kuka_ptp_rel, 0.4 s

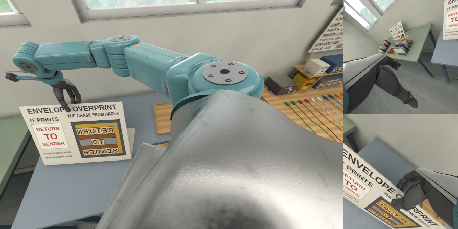R joints 82 32 -82 56 69 -88 91, 582 -298 256, -17 39 -91, 35 -83 -42, 36, tips 15 22 124, 24 73 125, 6 72 126. L joints 34 50 -7 132 52 -107 37, 407 309 380, 0 0 -100, -100 0 0, 96, tips 15 12 123, 21 -106 124, 4 -106 125. Torso joints 494. Base. Head -70 51. Camera 48 -72 686, 22 -60 -77, -94 -34 0

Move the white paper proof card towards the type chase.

R: PTP_REL {A1 5.74, A2 -0.37, A3 -0.60, A4 -6.32, A5 2.39, A6 -2.82, A7 -6.59}
R: GRIP(49.6)
R: SET_thumb({thumb_x -0.1, thumb_y -7.2, thumb_z -0.4})
R: SET_index({index_x 0.6, index_y 6.9, index_z -0.7})
R: SET_middle({middle_x 0.0, middle_y 7.4, middle_z 0.0})
L: PTP_REL {A1 -0.06, A2 0.01, A3 0.03, A4 -0.01, A5 -0.01, A6 0.05, A7 -0.02}
